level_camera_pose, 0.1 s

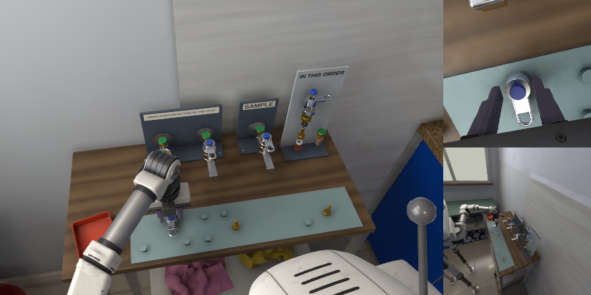R -113 893 506, 1 100 1, 98 -1 18, 39. Base. Camera 924, 2 76 64, 100 -3 0
R472723376501600501598499518039 B500500500

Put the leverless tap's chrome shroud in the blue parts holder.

R472718377501600500598499518048
